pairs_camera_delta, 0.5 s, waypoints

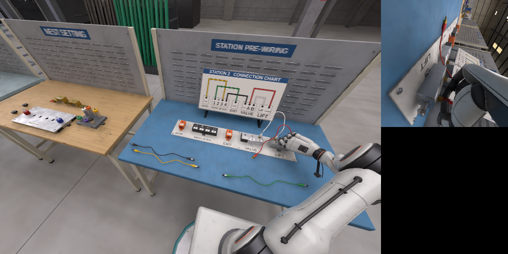R 651 81 902, 28 -31 91, -94 -28 19, 0, tips 23 53 153, 26 80 156, 9 65 88, -14 62 79, -31 60 72. Base. Camera 780, 0 -69 -72

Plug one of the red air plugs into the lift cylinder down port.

position x=+0 y=+8 z=+9 rotation rx=+0.1 ry=+0.1 rz=+0.0 thumb thumb_x=+5 thumb_y=+20 thumb_z=-10 index index_x=+4 index_y=-19 index_z=-11 middle middle_x=+0 middle_y=+0 middle_z=+0 ring ring_x=+0 ring_y=+0 ring_z=-1 little little_x=+0 little_y=+0 little_z=+0 | base forward=+0 left=+0 turn_left=+0.0
